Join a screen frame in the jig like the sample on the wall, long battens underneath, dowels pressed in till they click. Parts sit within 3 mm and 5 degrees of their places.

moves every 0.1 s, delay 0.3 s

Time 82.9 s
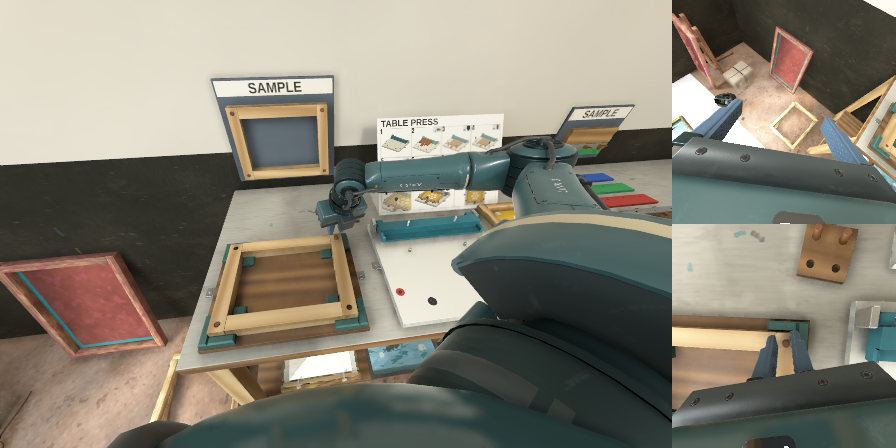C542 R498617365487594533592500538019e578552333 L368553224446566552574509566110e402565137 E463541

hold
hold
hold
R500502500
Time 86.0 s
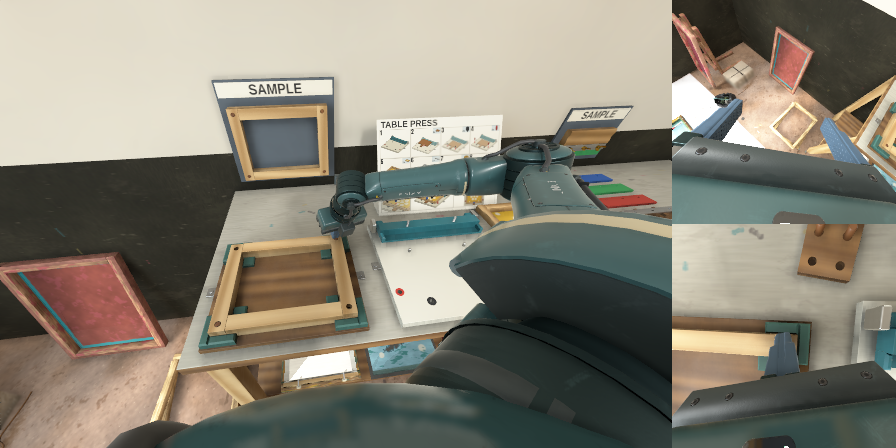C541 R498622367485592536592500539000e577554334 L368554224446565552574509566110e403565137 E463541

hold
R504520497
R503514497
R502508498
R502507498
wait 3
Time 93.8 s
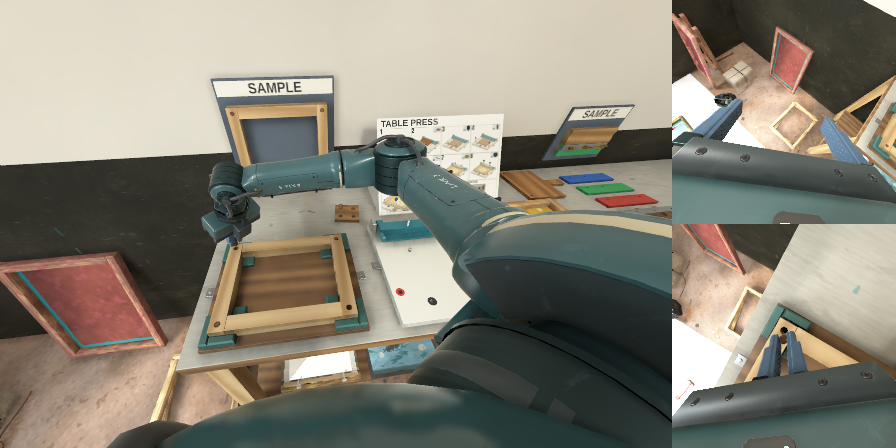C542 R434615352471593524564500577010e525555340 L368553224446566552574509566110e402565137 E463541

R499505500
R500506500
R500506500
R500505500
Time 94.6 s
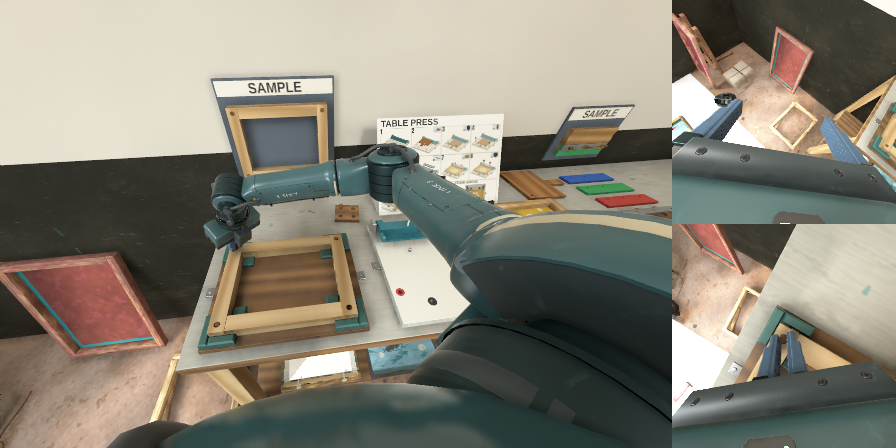C542 R433621353471593524564500577010e523558339 L368553224446566552574509566110e402565137 E463541

hold
hold
R500501500500500500510
R500501500500500500509
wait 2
R500497501
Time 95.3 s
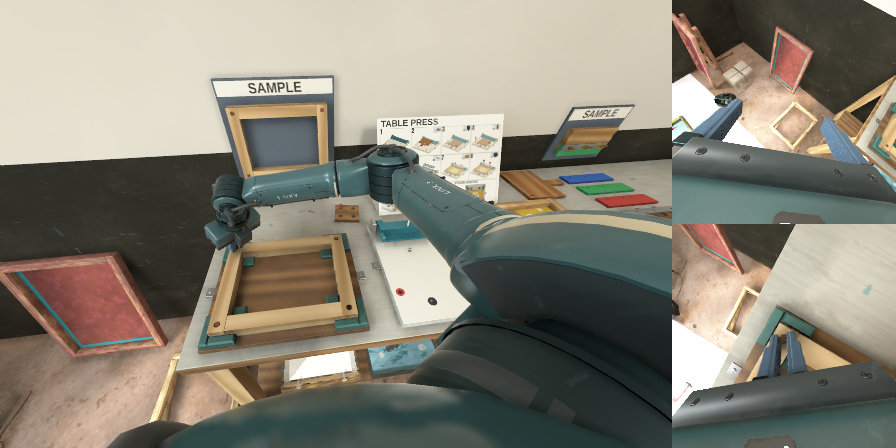C542 R433622353471593524564500577010e523558339 L368553224446566552574509566110e402565137 E463541

R500492501
R497489502
R494491504
R494495505
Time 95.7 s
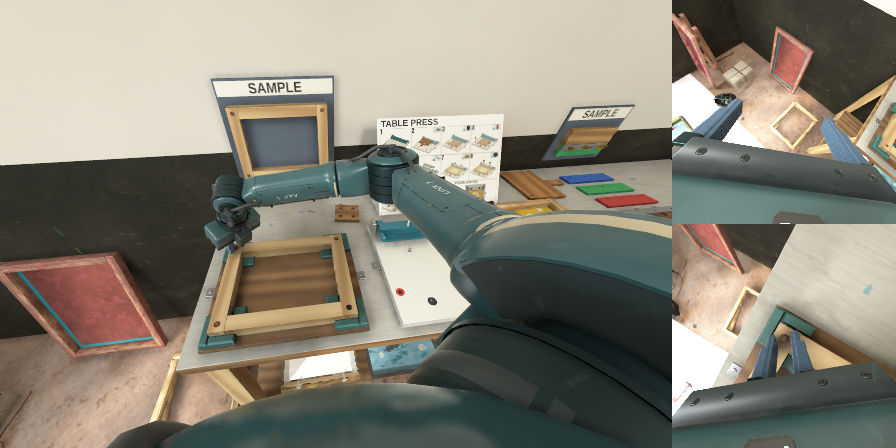C542 R433622353471593524564500577019e523558339 L368553224446566552575509566110e402565137 E463541

hold
hold
R500499500
hold
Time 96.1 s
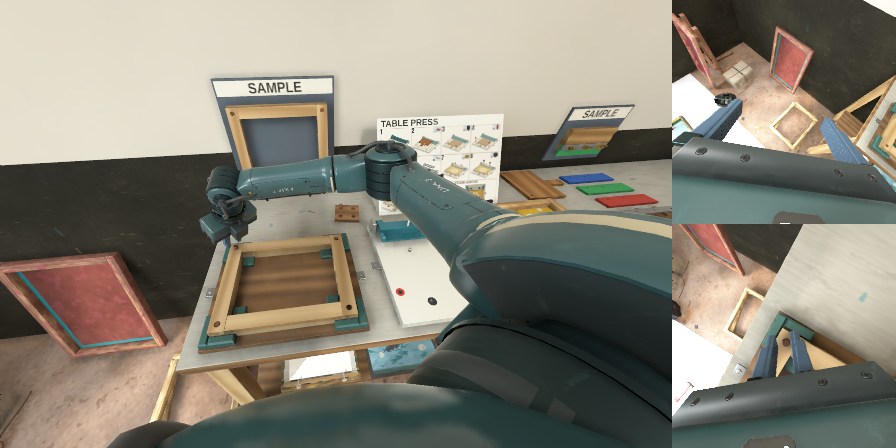C542 R431618355471593524564500577019e521557339 L368553224446566552574509566110e402565137 E463541

R500500500500500500481
hold
hold
hold
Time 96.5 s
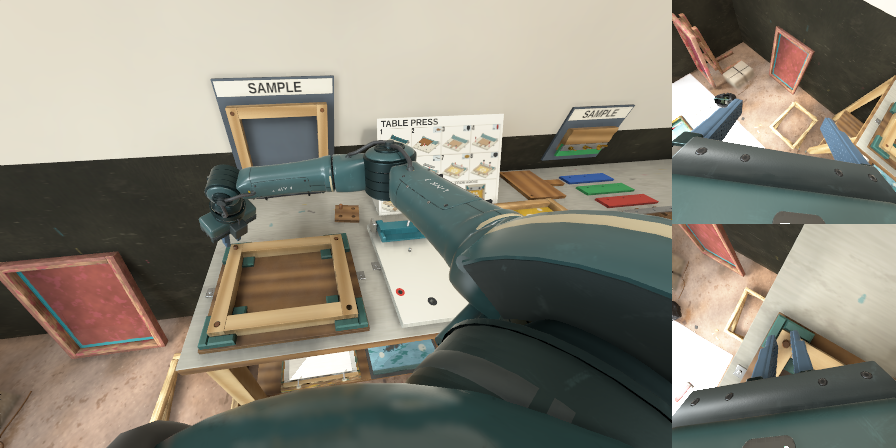C542 R431618355471593524564500577019e521556339 L368553224446566552574509566110e402565137 E463541

hold
hold
R500502500
R500507500
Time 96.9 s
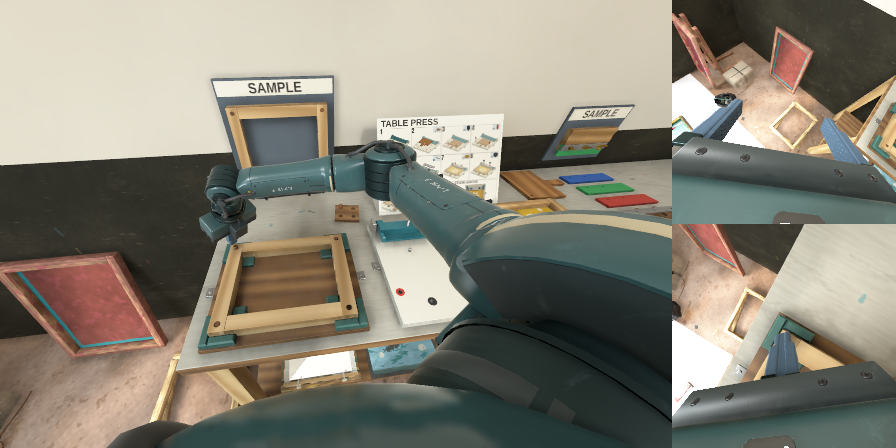C542 R431618355471593524564500577000e521556339 L368553224446566552575509566110e402565137 E463541

R500510500
R500512500
R501516500
R503524500
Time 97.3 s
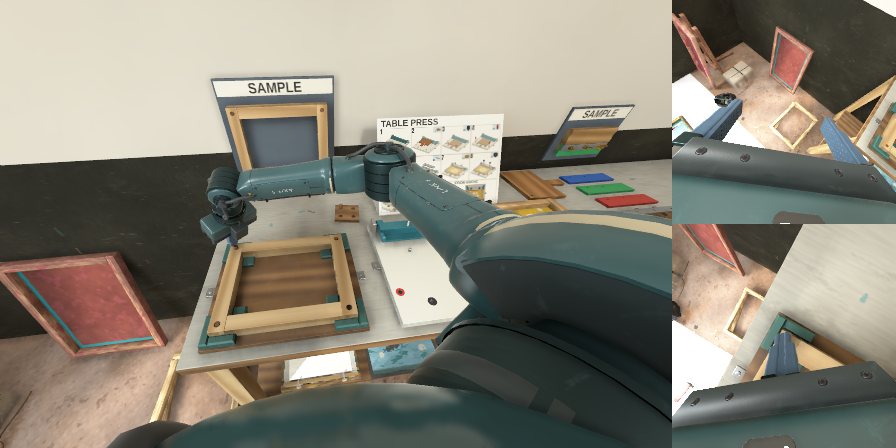C542 R431619355471593524564500577000e521557339 L368553224446566552575509566110e402565137 E463541

R505528499
R505529499
R505529499
hold
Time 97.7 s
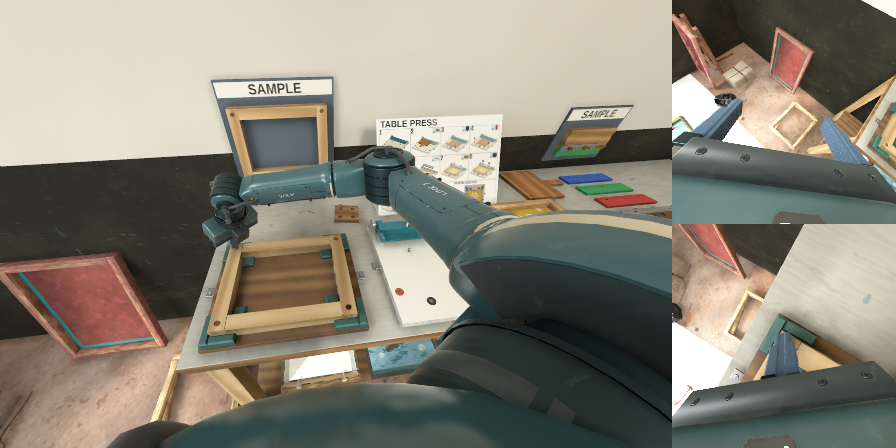C541 R430621356469592525564501577000e520559339 L368553224445565552574509566110e402565137 E463541

R504521499
R503513499
R502509499
hold
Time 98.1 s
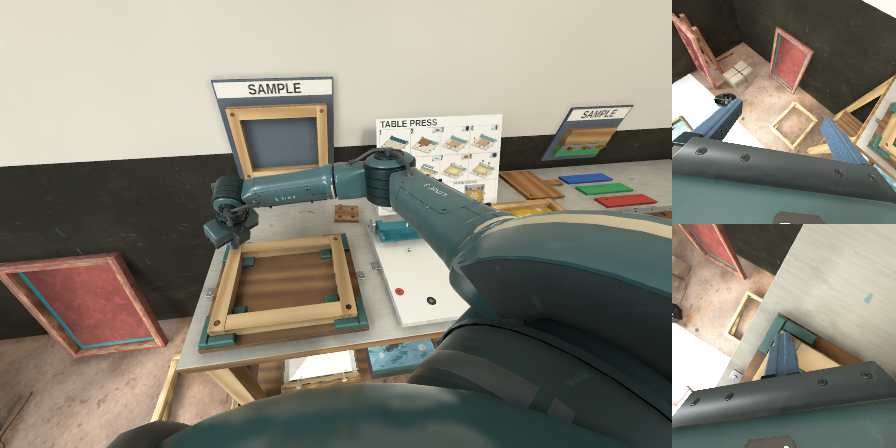C541 R430622356468591526564501577000e521559339 L368553224445565552574509566110e402565137 E463541

R502508499499500498500
hold
hold
R502496499499500499528
R502483500
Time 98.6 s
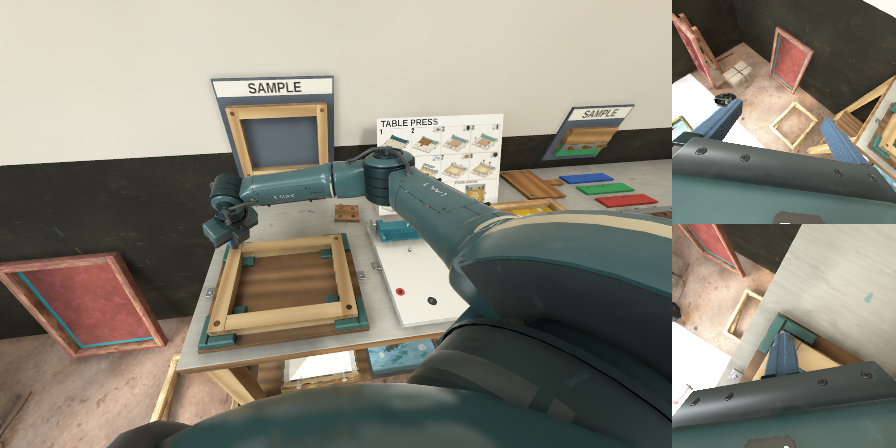C542 R430622356470592525564500577000e521559339 L368553224445566552574509566110e402565137 E463541

R506472505500502499500
R514471508500504499500
R527483517499507500500
R538495525499510500500
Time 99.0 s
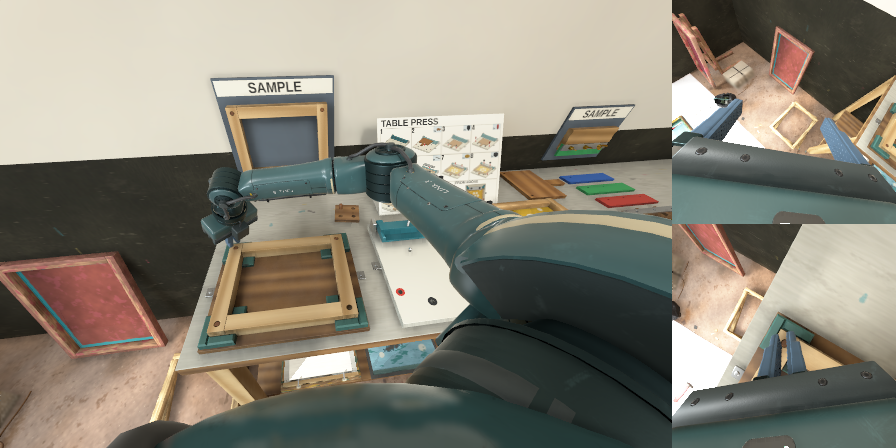C542 R431617355471593524564500577014e521557339 L368553224446566552575509566110e402565136 E463541

R545503530499512500500
R547503530499512500500
R548504530499512499500e535497501
R548504531499512499500e532495500
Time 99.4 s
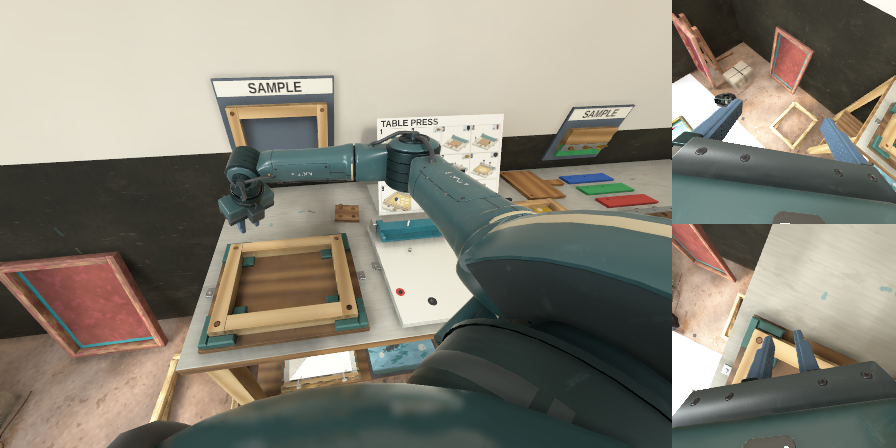C542 R444611364474593527573500569028e530554341 L368553224446566552575509566110e402565137 E463541

R547503531500512499500
R548504530500512499500
R547503530499512500500
R547504530499512500500
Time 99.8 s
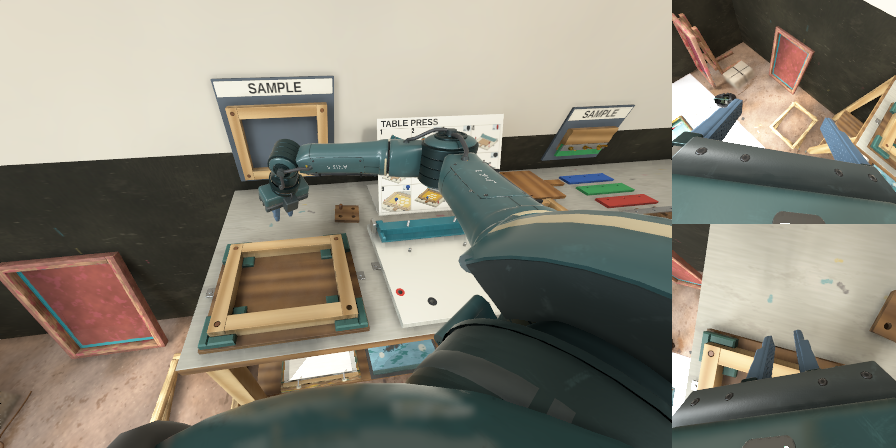C542 R461613375479593529582501557028e545553342 L368553224446566552575509566110e402565137 E463541

R547503530500512500500
R547503530500512499500
R542503527499511499500
R536503523499509500500
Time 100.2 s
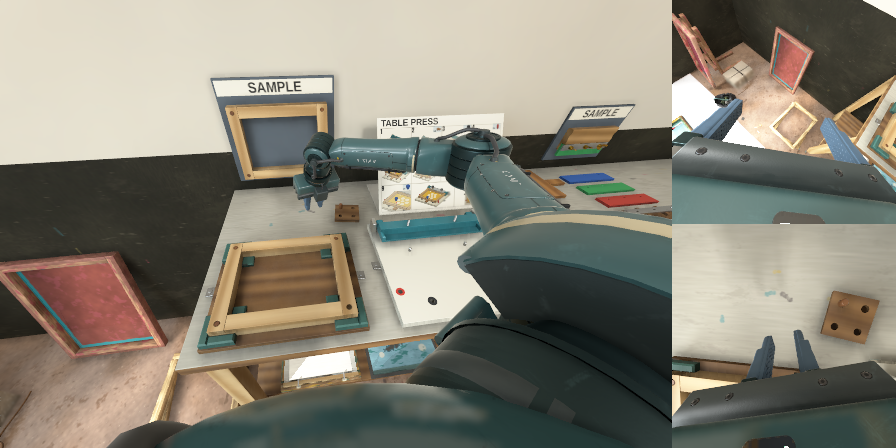C542 R484614390486594532592500539028e557552340 L368553224446566552575509566110e402565137 E463541

R526502516500506500500
R517501510500504499500
R507500505
R502500502500501500500
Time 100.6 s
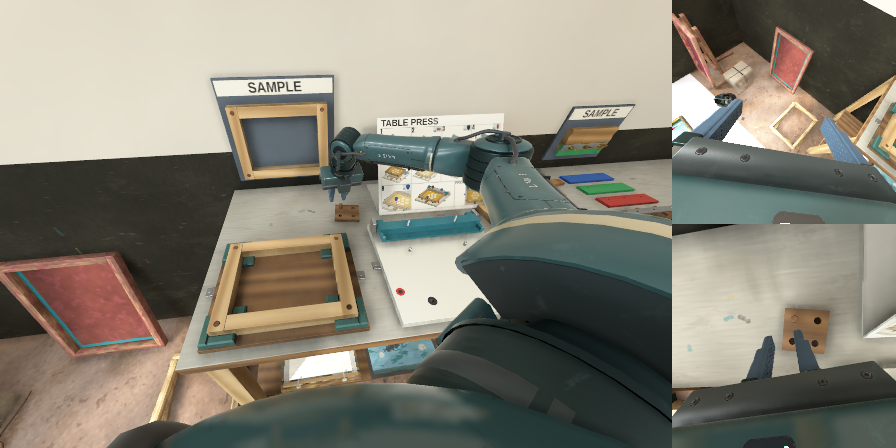C542 R501615400491594533597500525028e565553338 L368553224446566552575509566110e402565137 E463541

hold
hold
hold
R498510506
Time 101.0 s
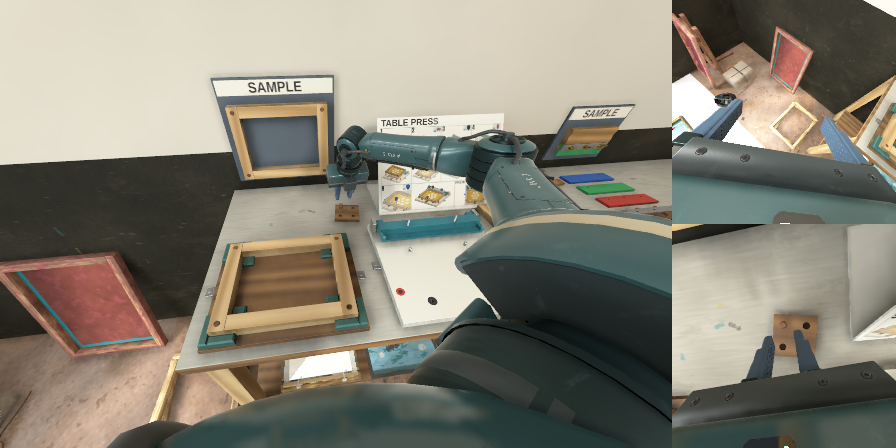C542 R504615402492594533597500523028e566553338 L368553224446566552574509566110e402565137 E463541

R496519512501500500500
R496524511e487506503
R498522507
R499518504
R499515501
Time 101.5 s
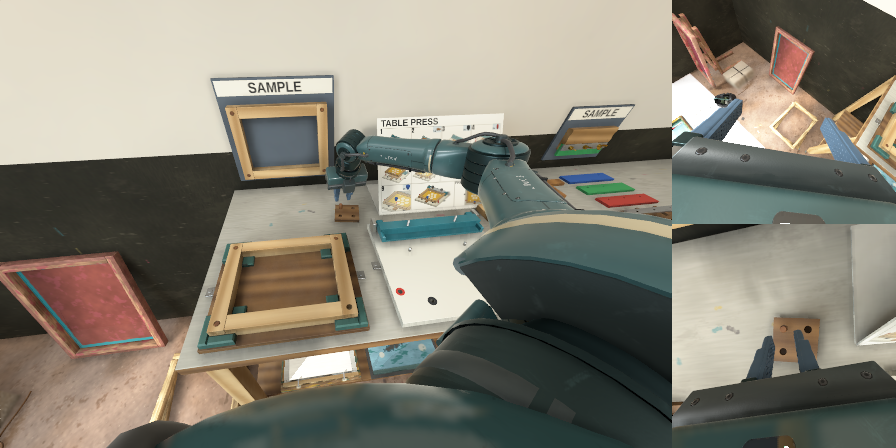C542 R503619405492594533597500522028e563554338 L368553224446566552574509566110e402565137 E463541

R499509500
R500503500
hold
hold
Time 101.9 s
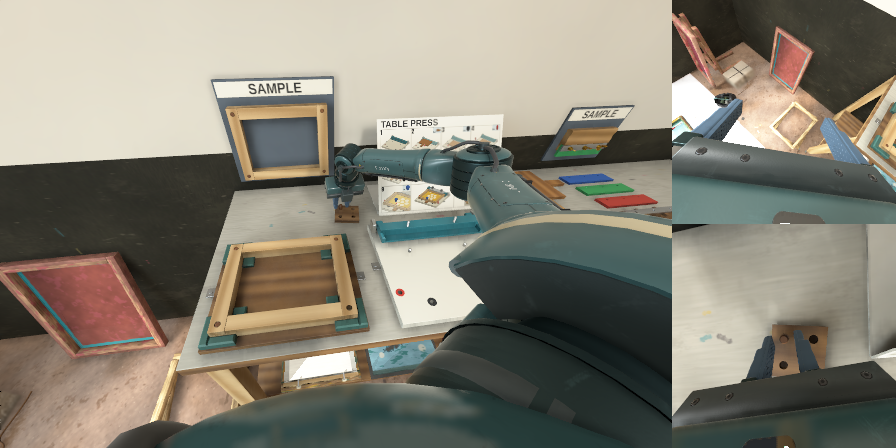C542 R502628407492594534597500522028e560557339 L368554224446566552574509566110e403565136 E463541

R500500500500500500472
hold
hold
hold
hold
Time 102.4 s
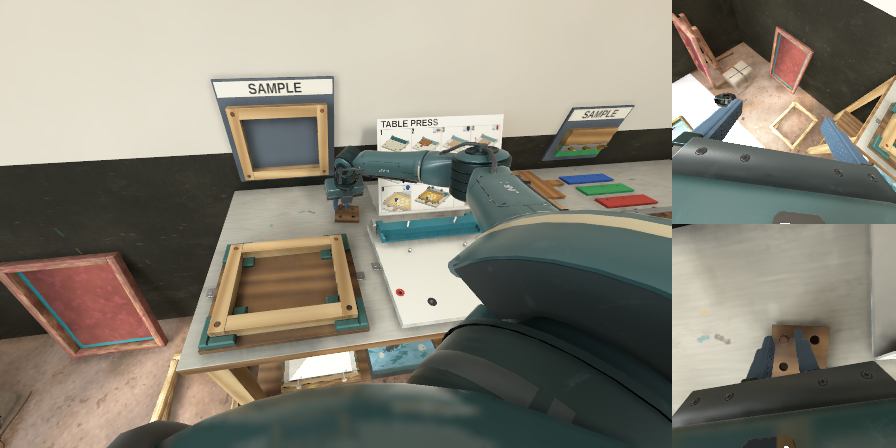C542 R502629407492594534597500522026e560558339 L368554224446566552574509566110e403565136 E463541

hold
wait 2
R500487500
R500472499500499500500
R498461492500498500500
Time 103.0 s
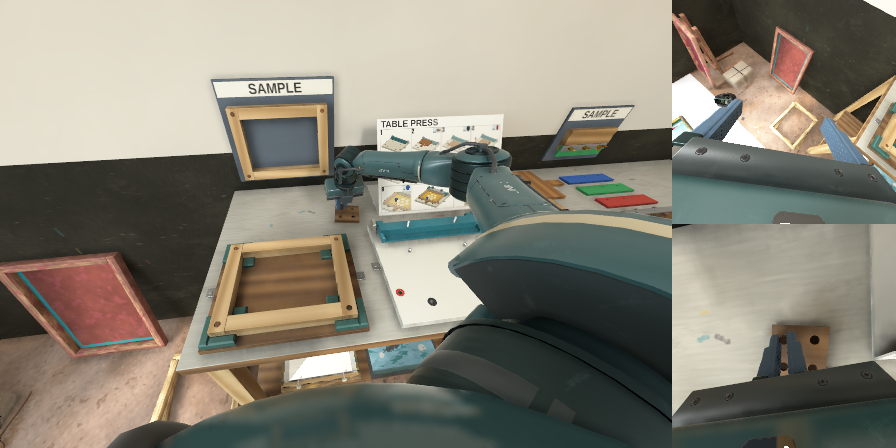C542 R502629407492594534597500522010e560558339 L368554224446566552575509566110e403565136 E463541

R494460482500496500500
R489470467500494500500
R485483454500491500500
R483491447499489500500
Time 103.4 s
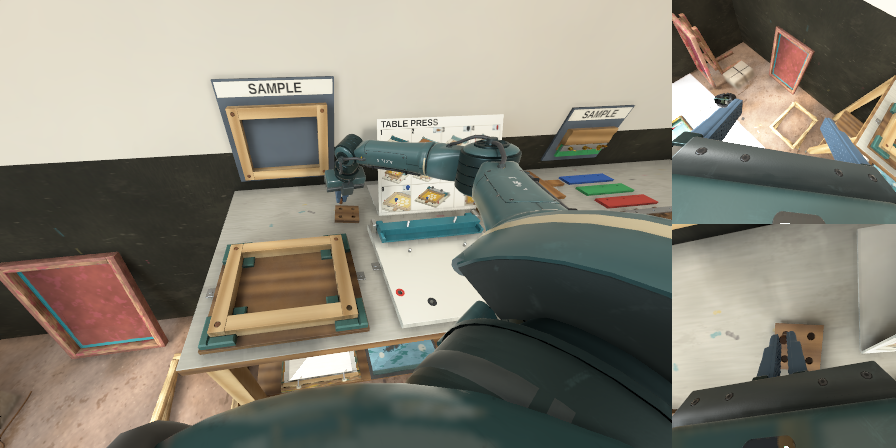C542 R502619405492594534597500524010e562554339 L368554224446566552574509566110e403565136 E463541

R482493445499489500500
R481493444499489500500
R481493444500489500500e503494499
R482493445500489500500
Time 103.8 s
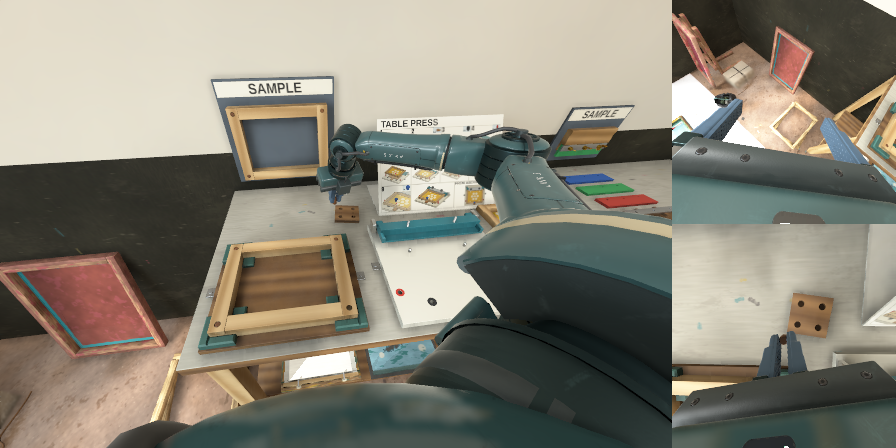C542 R496609388488594533594500535010e570551336 L368554224446566552574509566110e403565136 E463541

R482494444499488500500
R481494444499488500500
R481494445499489500500
R483494450499490500500
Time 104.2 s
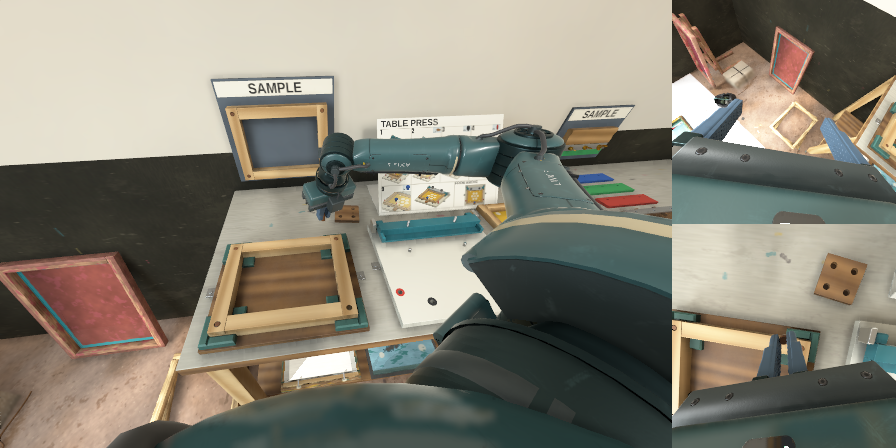C542 R489606365483593531587499550010e572549336 L368553224446566552575509566110e403565136 E463541

R486495457499491500500
R490497469500494499500
R494498480500496500500
R497499491
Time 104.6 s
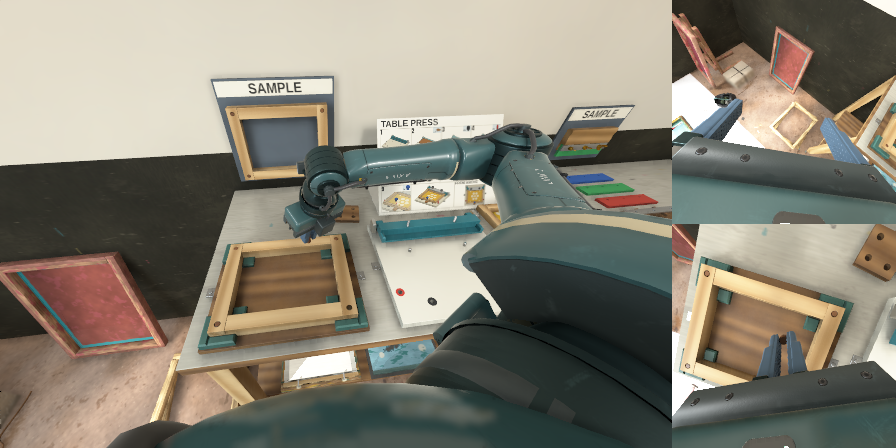C542 R481603342478594527578500563010e568549337 L368553224446566552574509566110e403565137 E463541

R499499497
hold
hold
B499500499
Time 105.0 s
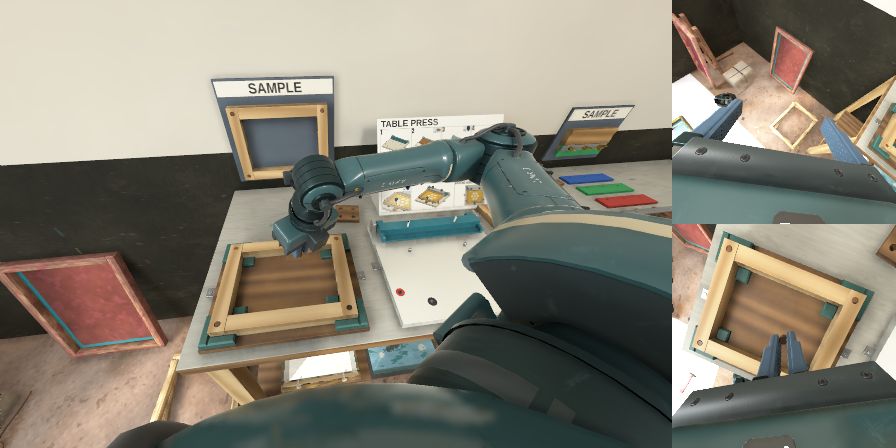C542 R479602333476594526573500568010e564549339 L368553224446566552574509566110e403565136 E463541

B491502492
B476505479
B461509466
B452512457
B450512456
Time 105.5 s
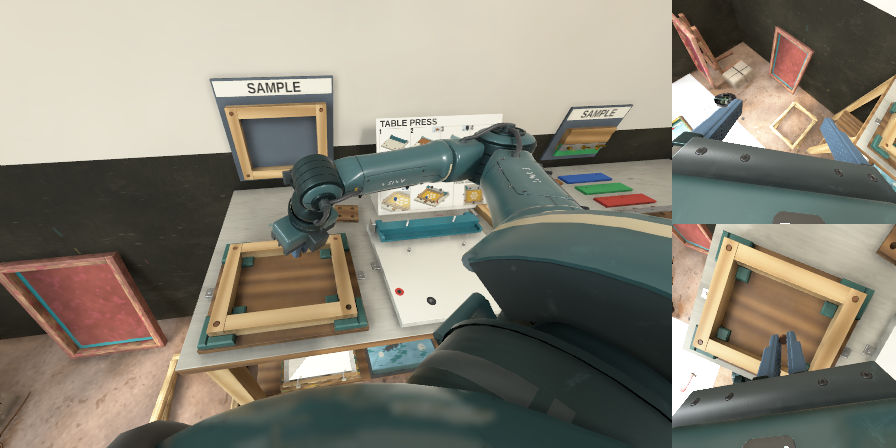C542 R479602332476594525573500568010e564549338 L368554224446566552575509566110e403565136 E463541

B456510461
B469507472
B486504487
R498502502
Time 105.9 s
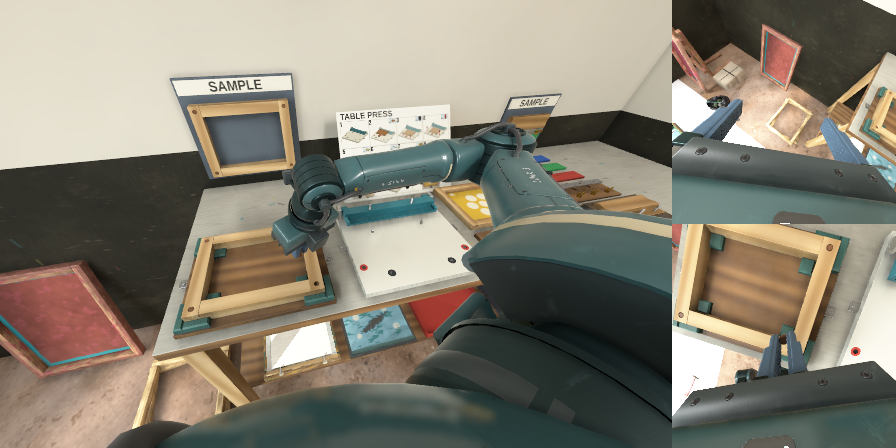C542 R478602333476594526573500568010e564549339 L368553224446566552574509566110e402565137 E463541

hold
hold
hold
hold
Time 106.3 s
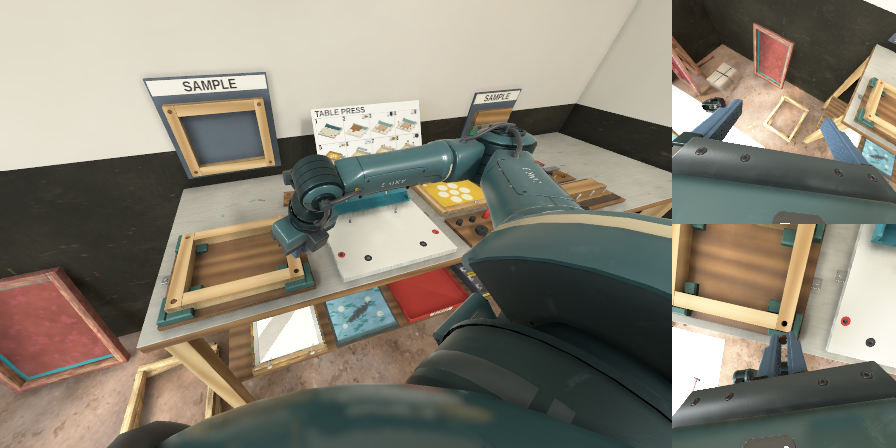C542 R478602333476594526573500568010e564550339 L368553224445566552574509566110e403565137 E463541

hold
hold
hold
R499508500
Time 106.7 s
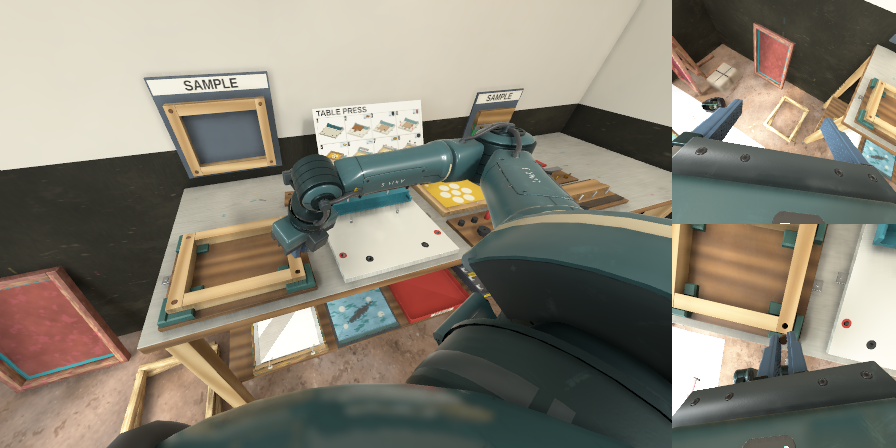C542 R478602333476594526573500568011e564550339 L368553224446566552574509566110e403565137 E463541

R499516501
R499522501
R498522501
R498518500
R499512500
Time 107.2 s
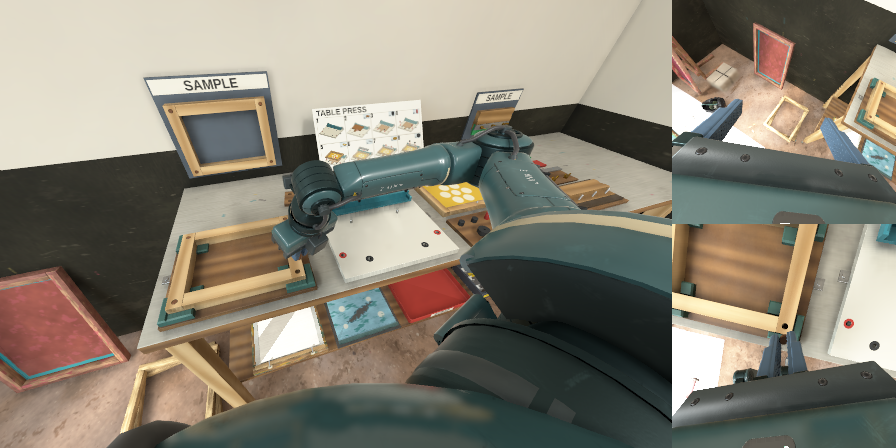C542 R478605333476594525573500568011e564551339 L368553224446566552574509566110e403565136 E463541

hold
R500501500
R500500500
hold
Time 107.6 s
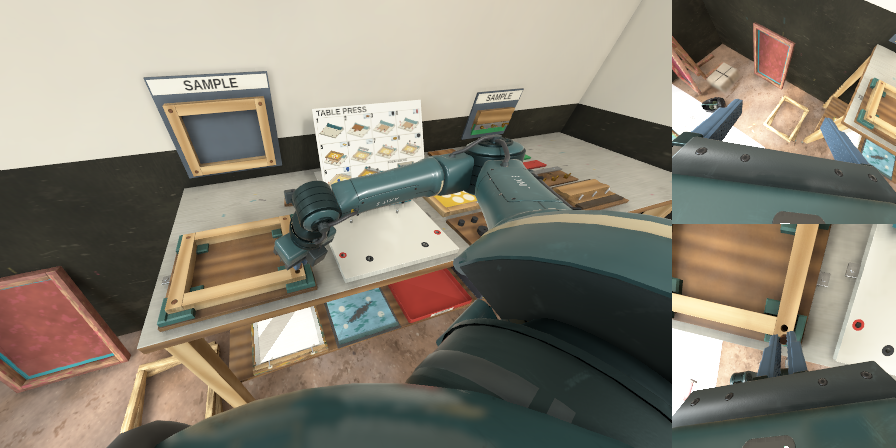C542 R478613333476594526573500568011e563554339 L368553224446566552575509566110e403565136 E463541

hold
R497506504
R494511507
R494513506
R496510503
R499508501500500500500
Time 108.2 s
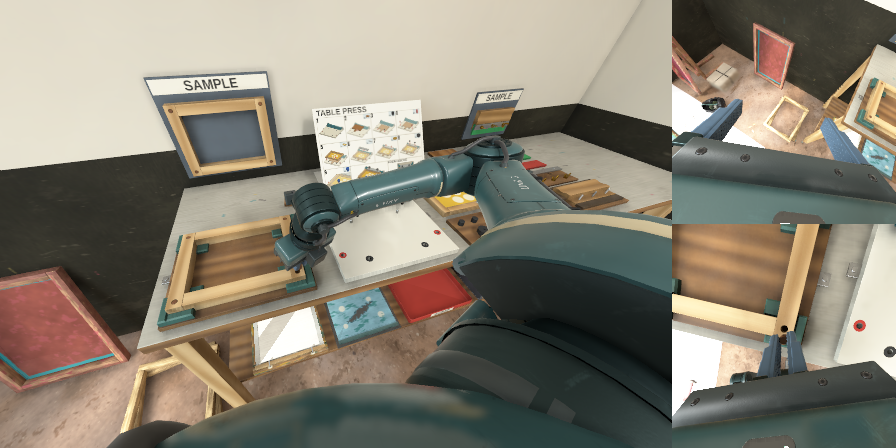C542 R477614333476594526573500568011e562555339 L368553224446566552574509566110e403565137 E463541

R500506500
R500505500
R500505500
R500505500
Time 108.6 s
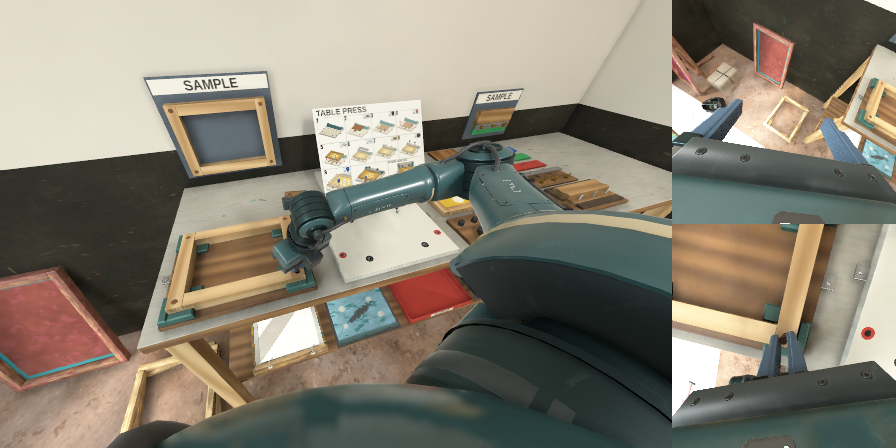C542 R475618335476594525573500568011e561557339 L368553224446566552574509566110e403565136 E463541

R500504500
R500503500
R500502500
hold
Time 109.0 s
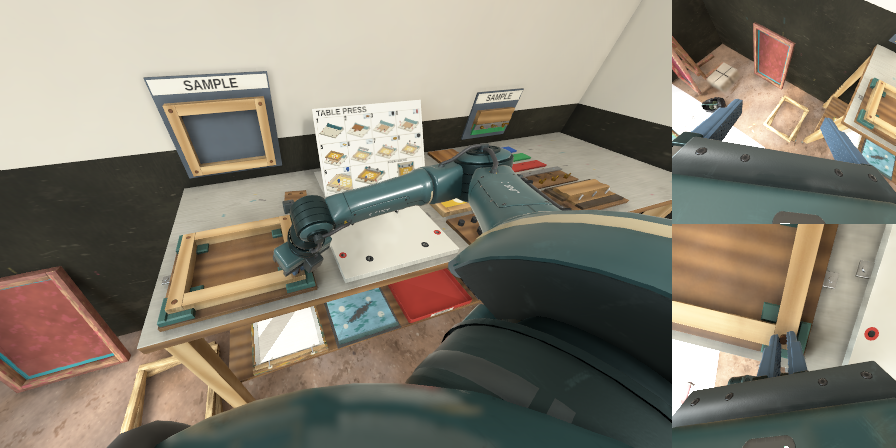C542 R475620335476594525573500568011e561558339 L368553224446566552574509566110e403565136 E463541

R500501500
hold
hold
R500500500500500500510
R500500500500500500509
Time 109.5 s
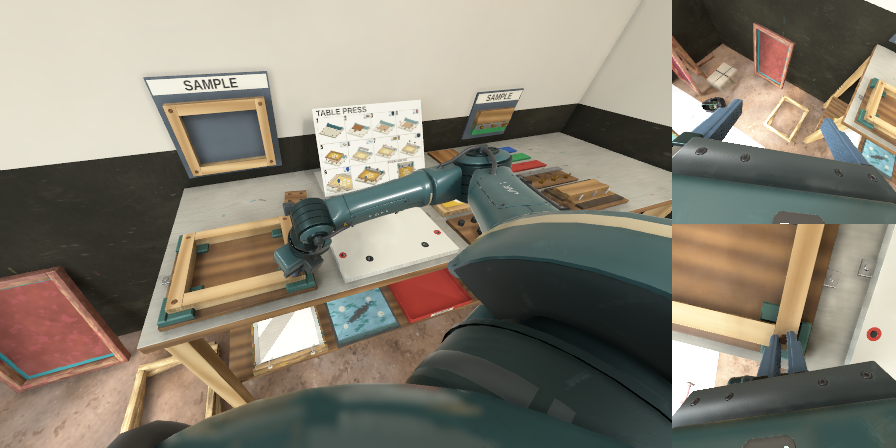C542 R475621335476594525573500568011e560558339 L368553224446566552574509566110e403565136 E463541

hold
hold
R500499500
R500494500
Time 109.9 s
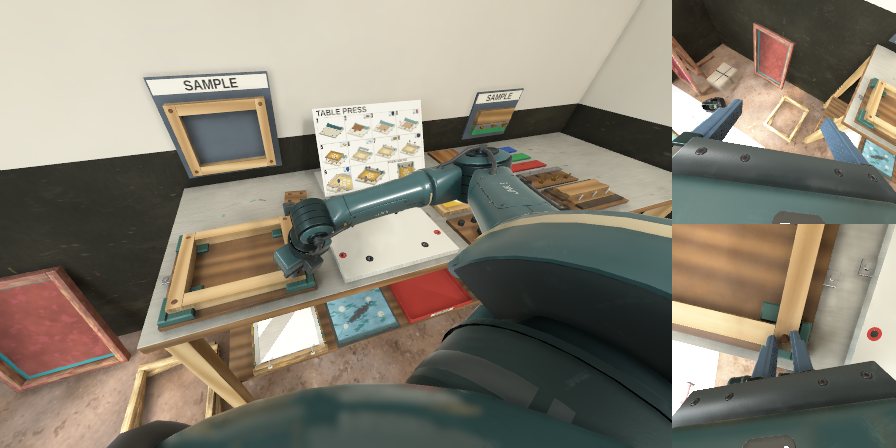C542 R475621335476594525573500568020e560558339 L368553224446566552574509566110e403565136 E463541

R500489501
R497490504
R495493506
R495497505
R498499502
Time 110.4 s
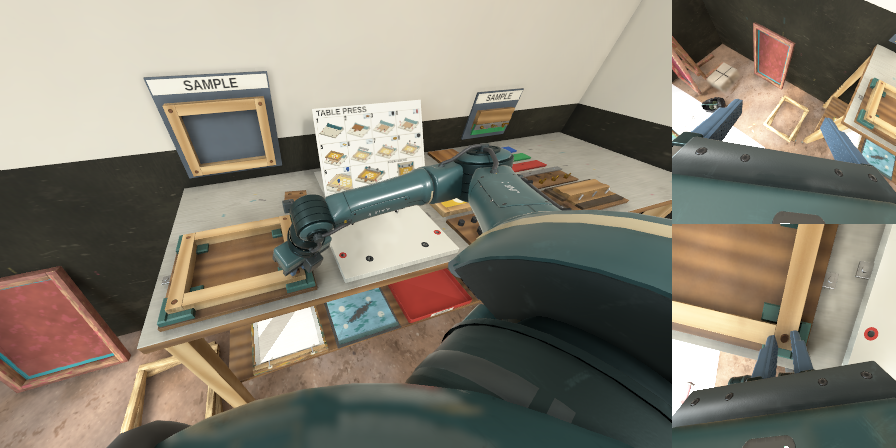C542 R475620335476594525573500568020e561557339 L368553224446566552574509566110e403565136 E463541

hold
hold
R500500500500500500481
hold
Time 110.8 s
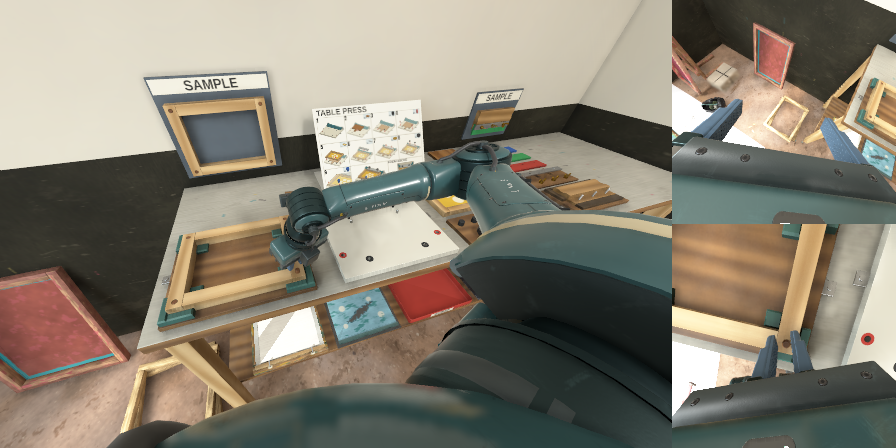C542 R474617337476594525573500568020e560557339 L368553224446566552574509566110e403565136 E463541

hold
hold
hold
hold
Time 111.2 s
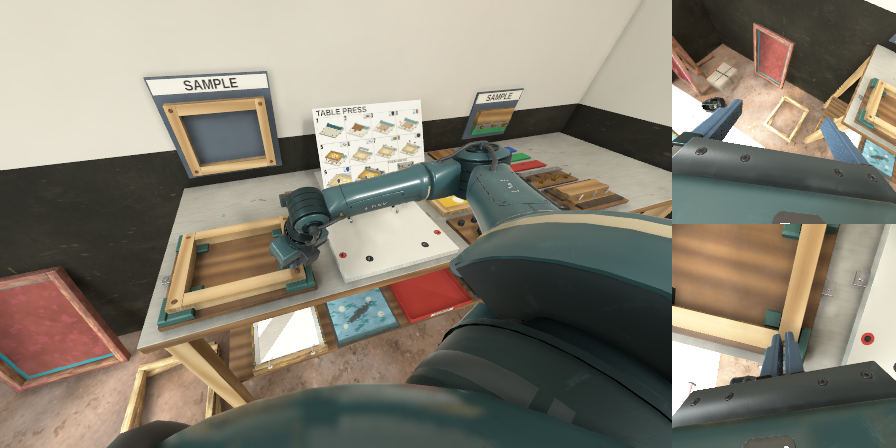C542 R474617337476594525573500568005e560557339 L368553224446566552575509566110e403565136 E463541

R500502500e499496501
R500507500e499500500
R500510500e500502500
R501511500e499505499
R502513500e500506499
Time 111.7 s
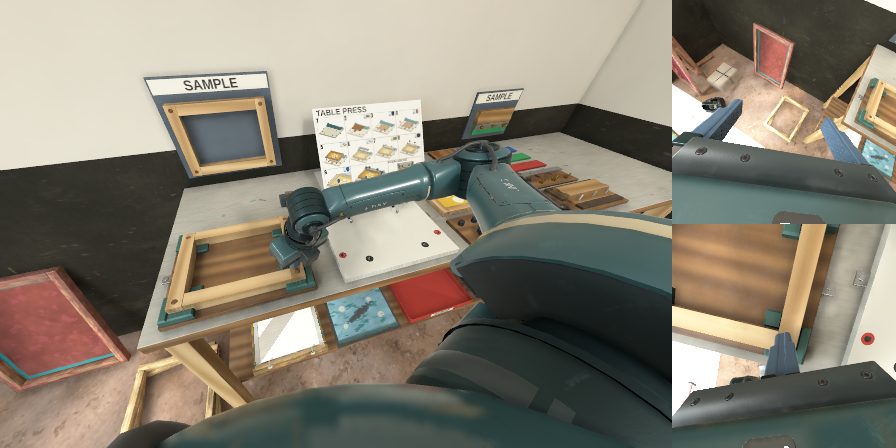C542 R474618337476594525573500568000e559556339 L368553224446566552575509566110e402565137 E463541

R503519500e500506499
R504522499e501507499
R505522499
R505520499
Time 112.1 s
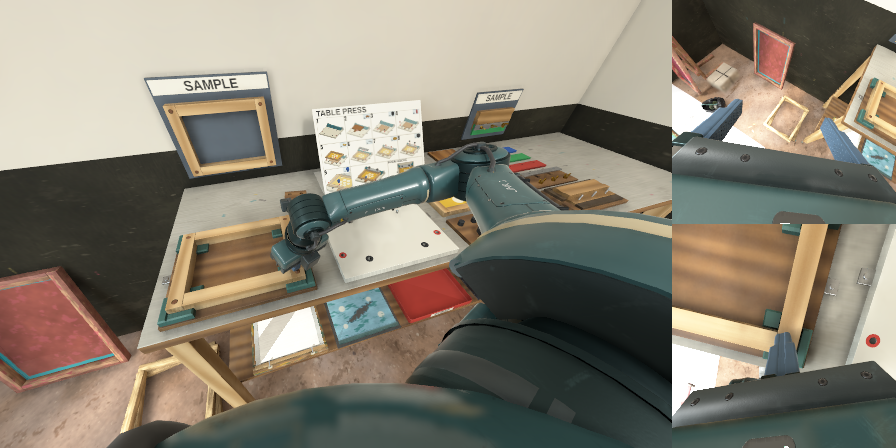C542 R473620337475593526573500568000e559557339 L368553224446566552575509566110e403565137 E463541

hold
R504517500
R503510500
R502507500
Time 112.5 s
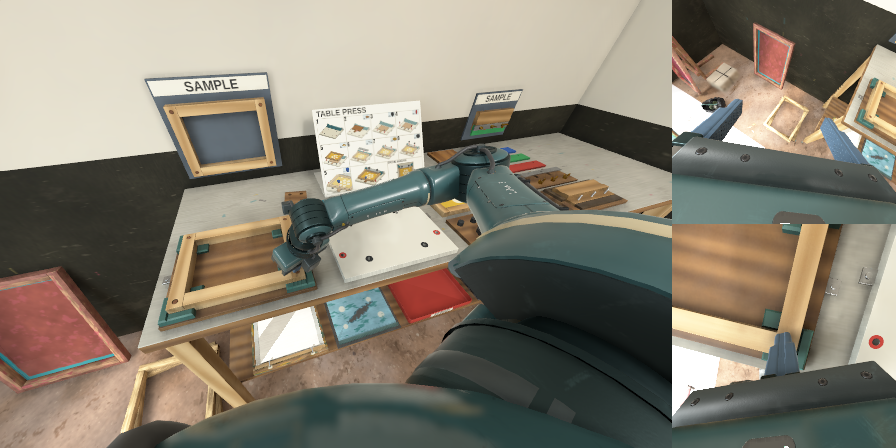C541 R473622338474593527573500568000e560558340 L368554224445565552574509566110e403565137 E463541

hold
hold
hold
hold
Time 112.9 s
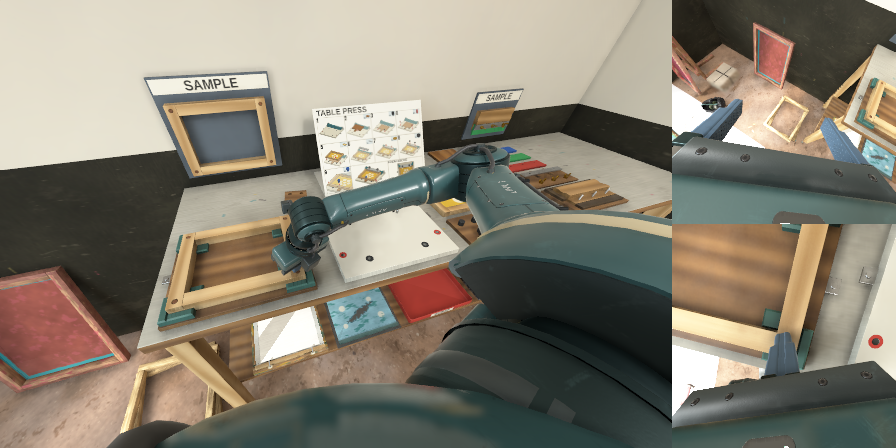C542 R474621337475593526573500568000e560558339 L368554224446566552575509566110e403565137 E463541

R502495500499500499540
R503482500499501499540
R508466502500501500540
R517460502500500499540
R530463504500500499540
R540469506499500500540
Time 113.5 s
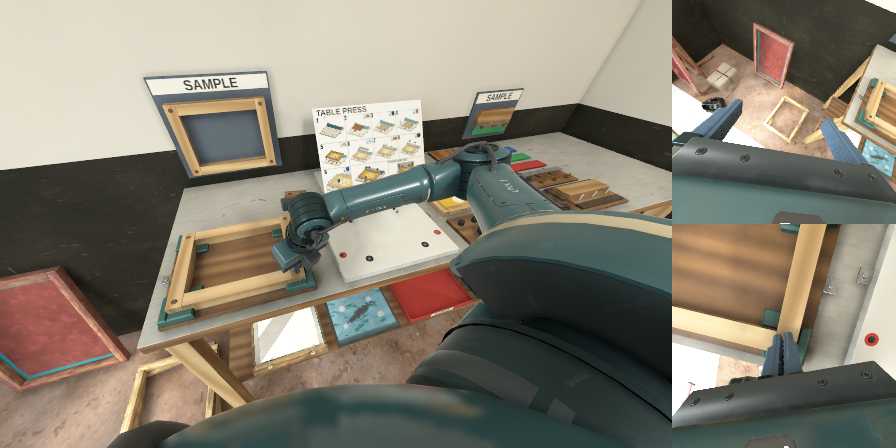C542 R474618337476594525573500568008e560556339 L368553224446566552575509566110e403565136 E463541

R545472507499500500540
R544473507500500500536
R539476506
R533480505
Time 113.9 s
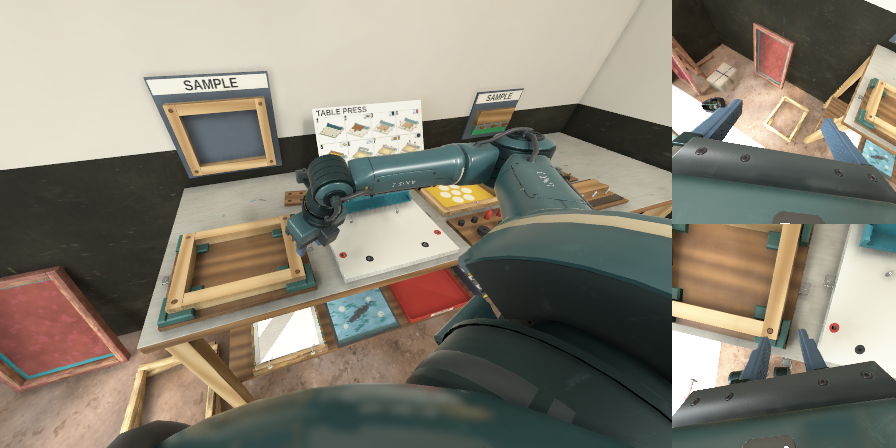C542 R486603339477594525574500568044e573550335 L368553224446566552575509566110e403565136 E463541

R524486503
R516491502
R507496501
R502499501
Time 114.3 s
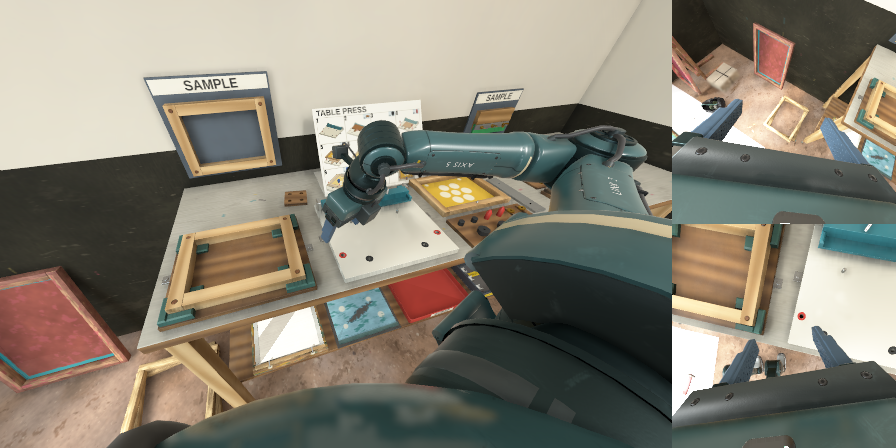C542 R502592341476594525573500568079e590546325 L368553224446566552575509566110e402565137 E463541

hold
hold
R500500500
hold
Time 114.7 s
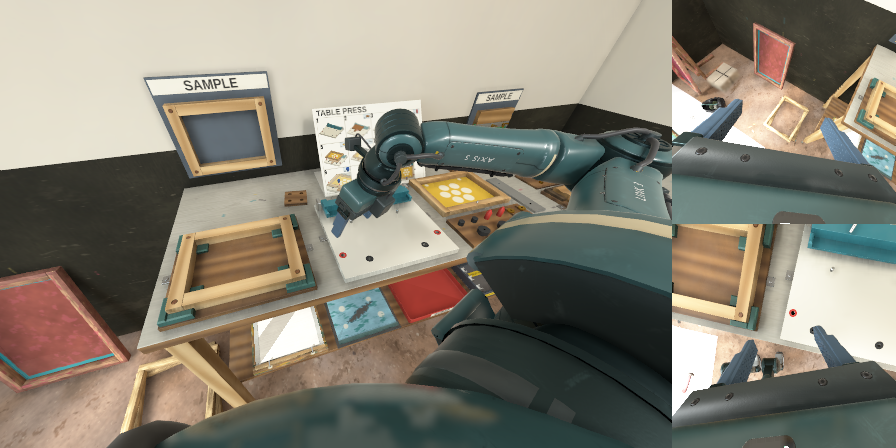C542 R507590342477594525573500568080e594545321 L368553224446566552574509566110e403565136 E463541

hold
R499500501
hold
R500500501
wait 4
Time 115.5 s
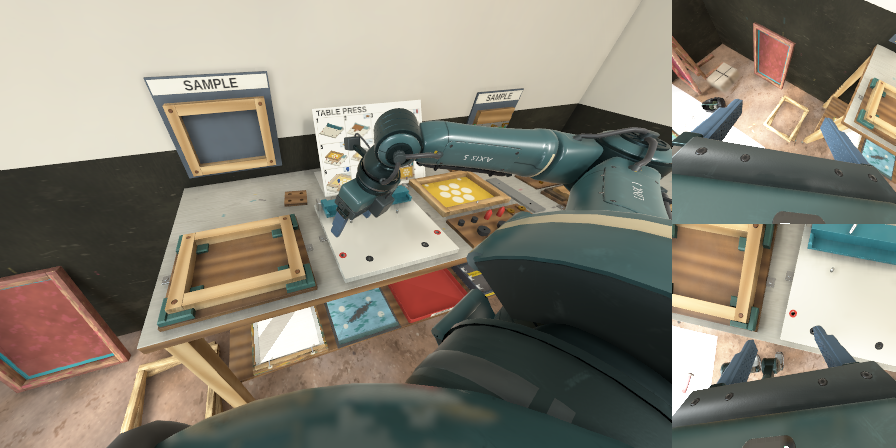C542 R506590342477594525573500568080e594546322 L368553224446566552575509566110e403565136 E463541

hold
hold
hold
hold
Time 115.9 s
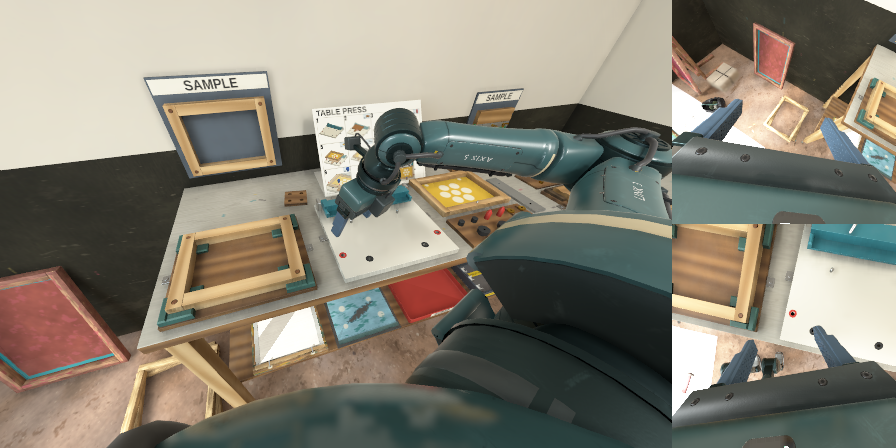C542 R506590342477594525573500568080e594545321 L368553224446566552575509566110e403565136 E463541

hold
hold
hold
hold
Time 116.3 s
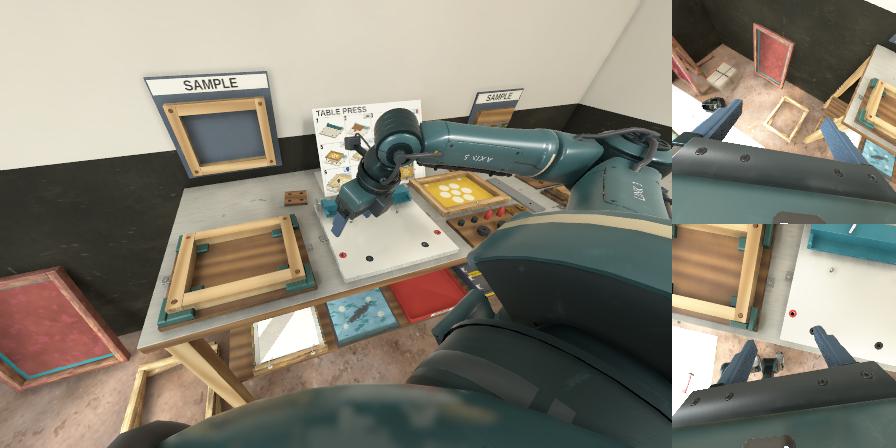C542 R506590342477594525573500568080e594545321 L368553224446566552574509566110e403565136 E463541

done
